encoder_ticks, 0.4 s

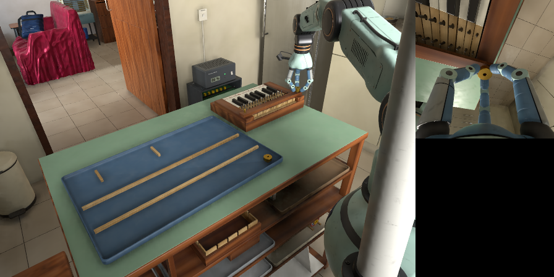R joints 34 66 39 3 70 68, 569 -392 906, -1 0 -100, -23 -97 0, 22, tips 0 -18 146, 16 10 146, -17 9 146. Torso joints 305. Base. Camera -159 542 1415, 70 -46 -55, -57 -82 -5
2434,2803,2489,2084,2850,2827,22,0,-18,146,16,10,146,-17,9,146,305,0,0,2048

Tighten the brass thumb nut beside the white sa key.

2435,2806,2481,2085,2854,3417,7,0,-5,140,1,0,138,0,-1,136,305,0,0,2048
